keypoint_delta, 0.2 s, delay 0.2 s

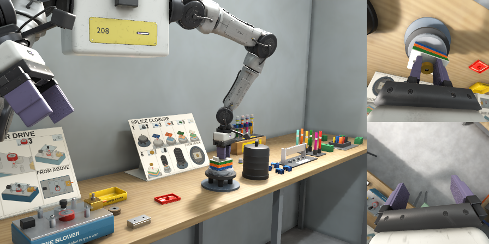R -199 65 516, 57 82 -7, 3 -10 -99, 94. L 178 362 1464, 0 100 1, -60 0 -80, 27. Base. Camera 502, 0 15 99, 100 -1 0

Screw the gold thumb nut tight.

R500500500 L501500500494500484505500513 B500500500
